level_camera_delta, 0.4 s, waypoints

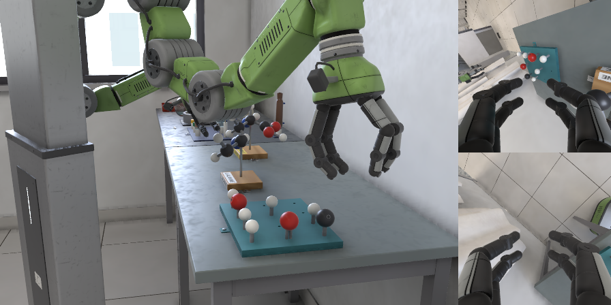R 180 179 601, 15 97 -19, -77 24 59, 46, tips 18 -31 147, 18 31 146, -18 30 146, -18 -30 146. L -56 246 1239, 44 57 -70, 15 72 68, 39, tips 19 27 147, 18 -28 147, -18 -27 146, -18 27 147. Base. Camera 444, 0 26 97, 100 0 0

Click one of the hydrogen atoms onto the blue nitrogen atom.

R500500500t500500500i500501500m500501500r500499500 L514567427549528454500i500500500m500499500r500500500 B500500500
